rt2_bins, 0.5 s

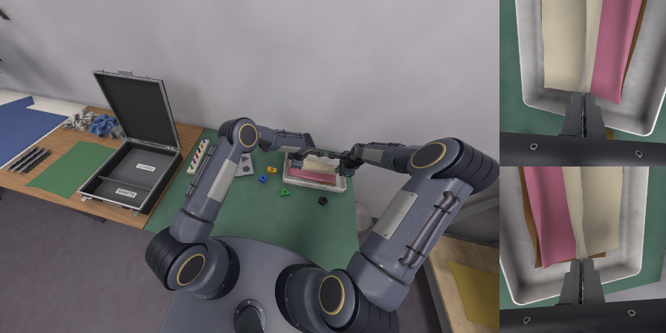R 614 -300 876, 30 1 -95, 95 3 30, 2. L 606 -82 875, 30 1 -96, -95 -3 -30, 2. Base. Head 14 54. Camera 45 16 1576, 56 14 -81, 24 -97 0

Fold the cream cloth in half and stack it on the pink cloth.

0 110 127 109 128 128 128 253 110 127 110 128 128 128 249 128 128 128 128 128
